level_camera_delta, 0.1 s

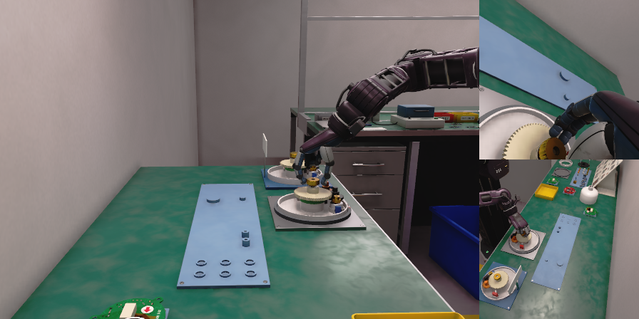R 159 253 823, 0 100 0, -93 0 37, 30, tips 12 18 104, 20 60 105, 5 61 106, -8 34 52, -18 34 46. Base. Camera 332, 0 24 97, 100 1 0

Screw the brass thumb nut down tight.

R500501501500496500501t500500500i500500500m500500500r500500502l500500501 B500500500
